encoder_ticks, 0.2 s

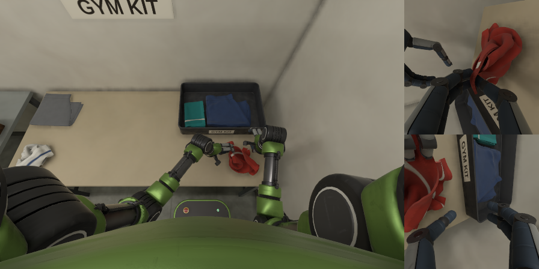R joints 11 -11 110 3 -100 -13, 473 -264 211, 64 7 -76, 76 1 64, 55, tips 0 -37 146, 12 36 147, -12 35 147. L joints -36 0 84 14 -69 -46, 423 -155 168, 19 -85 -49, -9 48 -87, 0, tips 0 9 145, 12 -6 147, -12 -5 147. Torso joints 844. Base. Head 0 64. Camera 95 -1 1028, 44 0 -90, 0 -100 0
2171,1919,3305,2081,915,1898,55,0,-37,146,12,36,147,-12,35,147,1643,2050,3005,2209,1264,1527,0,0,9,145,12,-6,147,-12,-5,147,844,0,0,2048,2047,2776

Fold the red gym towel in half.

2170,1919,3305,2081,915,1898,55,0,-37,146,12,35,147,-12,36,147,1675,1998,3141,2219,1215,1567,0,0,-23,125,12,20,132,-12,21,131,844,0,0,2048,2047,2776
